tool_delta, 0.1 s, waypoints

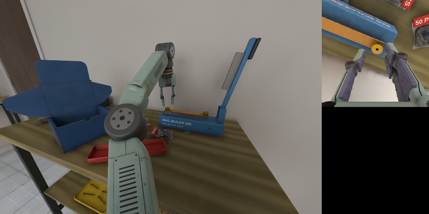R 39 175 567, 8 98 16, -100 9 -4, 39. Base. Camera 1386, 0 35 94, 100 0 0

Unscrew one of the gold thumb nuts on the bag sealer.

R497504520497506486500 B500500500
